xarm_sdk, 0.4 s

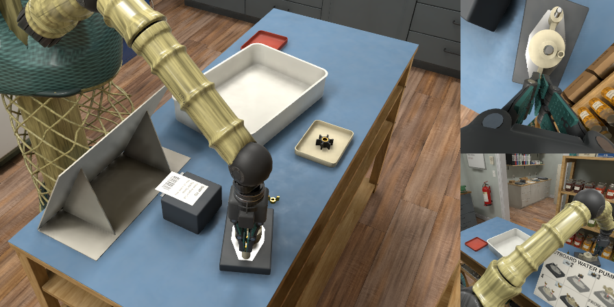R 735 -770 93, -1 0 -100, 100 1 -1, 3. Base. Camera 798 -1484 989, -11 74 -67, 99 14 0
arm.set_servo_cartesian([735.3, -769.7, 92.9, -179.7, 0.1, 90.7])
arm.set_gripper_position(25)
base.move(0.0, 0.0, 0.0)

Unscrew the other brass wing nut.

arm.set_servo_cartesian([735.9, -768.9, 93.0, -179.9, -0.6, 90.9])
arm.set_gripper_position(258)
base.move(0.1, 0.0, 0.0)
